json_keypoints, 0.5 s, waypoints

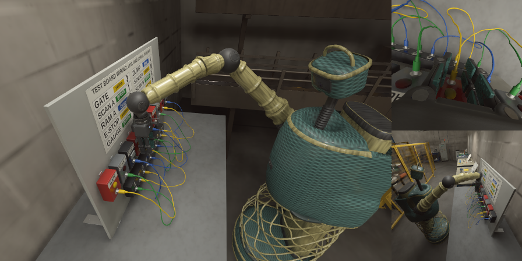R 811 97 248, -5 0 -100, 2 100 0, 33. Base. Camera 539 746 831, 6 -81 -58, -100 -10 2
{"arm": {"points": [816.6, 97.6, 368.1, 810.4, 70.9, 248.3, 811.6, 124.1, 248.2]}, "base": [0.0, 0.0, 0.000]}

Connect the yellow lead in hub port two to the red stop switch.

{"arm": {"points": [661.8, 91.3, 463.9, 658.5, 64.9, 343.9, 659.7, 118.1, 344.0]}, "base": [0.1, 0.1, 0.000]}
